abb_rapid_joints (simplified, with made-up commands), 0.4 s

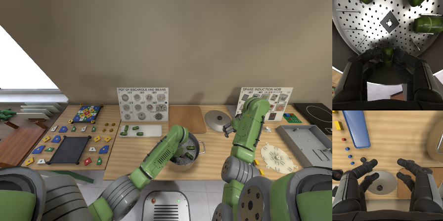R joints 30 -12 79 45 121 146 1, 455 -413 202, 0 0 -100, 0 100 0, 43, tips 18 -30 146, 18 30 146, -18 30 146, -18 -30 146. L joints -42 -30 82 47 133 131 -137, 347 -45 114, -5 5 -100, -67 -75 0, 23, tips 18 20 146, 18 -20 146, -18 -19 146, -18 18 146. Torso joints 844. Base. Head 0 49. Camera 110 -2 828, 65 0 -76, 0 -100 0
T_ROB_R: MoveAbsJ [29.9,-12.2,79.3,44.9,121.4,146.2,1.4], v10, fine, tool0;
T_ROB_R: g_MoveTo 43.2;
T_ROB_R: Set_thumb [18.4,-29.7,146.3];
T_ROB_R: Set_index [18.4,29.5,146.4];
T_ROB_R: Set_middle [-18.4,29.5,146.4];
T_ROB_R: Set_ring [-18.4,-29.6,146.4];
T_ROB_L: MoveAbsJ [-42.4,-30.4,82.5,47.4,132.6,130.5,-136.7], v10, fine, tool0;
T_ROB_L: g_MoveTo 23.3;
T_ROB_L: Set_thumb [18.1,19.7,146.2];
T_ROB_L: Set_index [18.4,-19.6,146.1];
T_ROB_L: Set_middle [-18.4,-18.8,145.7];
T_ROB_L: Set_ring [-18.4,18.1,146.1];
Set_torso [844.2];
Set_base [0.0,0.0,0.0];
Set_head [0.0,49.3];

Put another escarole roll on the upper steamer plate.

T_ROB_R: g_MoveTo 43.6;
T_ROB_R: Set_thumb [18.4,-29.9,146.3];
T_ROB_R: Set_index [18.4,30.4,146.2];
T_ROB_R: Set_middle [-18.4,30.4,146.2];
T_ROB_R: Set_ring [-18.4,-29.5,146.3];
T_ROB_L: MoveAbsJ [-42.4,-30.6,83.4,47.3,132.0,131.3,-137.3], v20, fine, tool0;
T_ROB_L: g_MoveTo 26.7;
T_ROB_L: Set_thumb [18.1,21.8,146.2];
T_ROB_L: Set_index [18.4,-21.1,146.1];
T_ROB_L: Set_middle [-18.4,-20.7,145.7];
T_ROB_L: Set_ring [-18.4,21.0,146.1];
Set_base [0.0,-0.1,0.0];
Set_head [-0.1,49.3];
